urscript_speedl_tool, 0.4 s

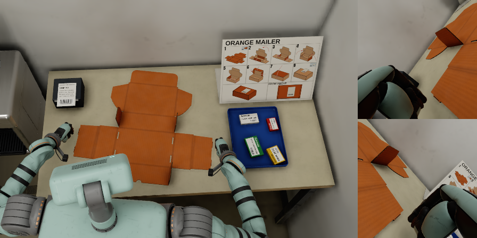R 197 1523 683, -6 94 34, -15 -34 93, 0, tips 17 37 68, 15 40 104, 5 37 63. L -403 1522 740, 12 94 32, -33 34 -88, 0, tips 17 -37 67, 15 -40 104, 5 -37 63. Base. Camera 1572, 2 88 47, 100 -3 0

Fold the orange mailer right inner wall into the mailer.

speedl(in_tool([0.010, -0.029, 0.086, 0.00, 0.00, 0.00]), a=5) # right
rq_move(255) # right
set_thumb([0.000, 0.000, 0.000]) # right
set_index([0.000, 0.000, 0.000]) # right
set_middle([0.000, 0.000, 0.000]) # right
speedl(in_tool([0.012, 0.029, 0.085, 0.00, 0.00, 0.00]), a=5) # left
rq_move(255) # left
set_thumb([0.000, 0.000, 0.000]) # left
set_index([0.000, 0.000, 0.000]) # left
set_middle([0.000, 0.000, 0.000]) # left
set_base([0.000, 0.000, 0.000])
